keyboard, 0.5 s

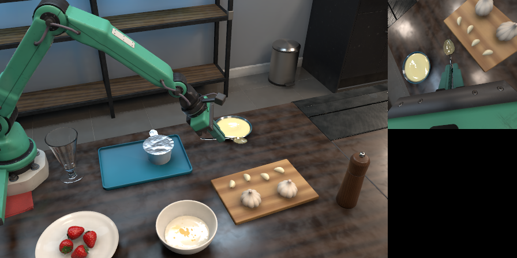R 74 696 883, 55 83 5, -6 9 -99, 6. Camera 803, 0 60 80, 100 1 0

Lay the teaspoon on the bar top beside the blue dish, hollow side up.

> d21 f72 w31 q3 l2 x6
